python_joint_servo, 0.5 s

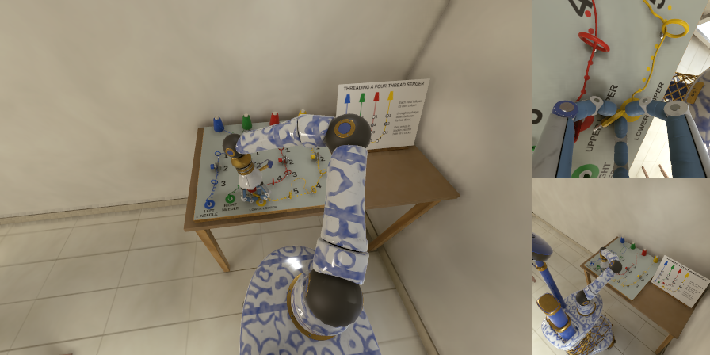R joints 23 56 69 105 -55 83 -108, 427 122 784, -19 -27 -94, -98 10 17, 15, tips 0 -16 133, 13 7 133, -14 7 133. Torso joints 408. Base. Head -6 51. Camera 15 142 1427, 62 -7 -78, -11 -99 0
arm.servo_j([0.397, 0.984, 1.209, 1.840, -0.962, 1.451, -1.879])
arm.gripper.move(0.015)
arm.move_thumb(0.000, -0.016, 0.133)
arm.move_index(0.013, 0.007, 0.133)
arm.move_middle(-0.014, 0.007, 0.133)
torso.move(0.408)
base.move(0.000, 0.000, 0.000)
head.move(-0.113, 0.897)

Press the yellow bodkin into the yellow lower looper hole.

arm.gripper.move(0.026)
arm.move_thumb(0.000, -0.021, 0.132)
arm.move_index(0.019, 0.010, 0.133)
arm.move_middle(-0.018, 0.010, 0.132)
head.move(-0.111, 0.897)
